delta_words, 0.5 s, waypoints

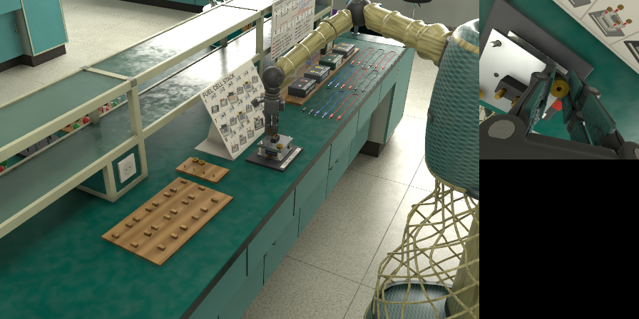R 127 1013 1836, 0 100 0, 19 0 98, 21. Base. Camera 1934, 0 53 85, 100 0 0

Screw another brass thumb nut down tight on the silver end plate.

R right 0 cw 58 close 4 B500500500
